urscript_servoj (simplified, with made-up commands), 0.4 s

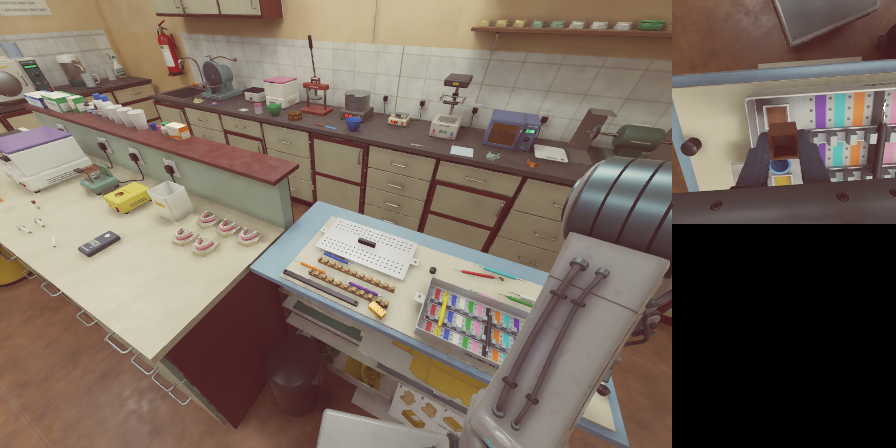R joints 18 28 -32 123 25 35 -51, 351 -291 84, 0 0 -100, 29 96 0, 25. Torso joints 553. Base. Camera 7 166 725, 75 14 -64, 18 -98 0
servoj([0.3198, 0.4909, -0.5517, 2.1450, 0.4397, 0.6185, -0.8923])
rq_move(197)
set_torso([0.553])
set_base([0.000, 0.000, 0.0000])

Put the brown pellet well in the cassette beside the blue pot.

servoj([0.4121, 0.5754, -0.4723, 2.1507, 0.5223, 0.5271, -0.9677])
rq_move(255)
set_base([0.000, 0.000, -0.0003])
